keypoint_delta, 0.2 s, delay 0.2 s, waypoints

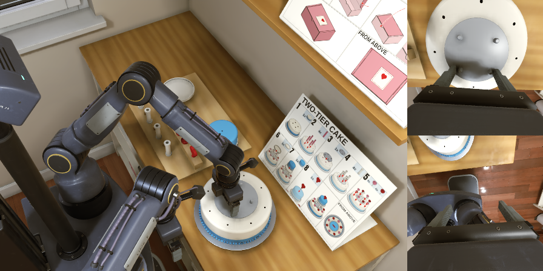R -100 906 414, 0 100 0, 47 0 -88, 110. L 59 1126 631, 0 100 0, 43 0 -90, 90. Base. Camera 1238, -1 78 62, 100 1 0

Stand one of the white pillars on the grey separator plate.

R500500500500500500500500500 L483462520485500536519501463 B500500500
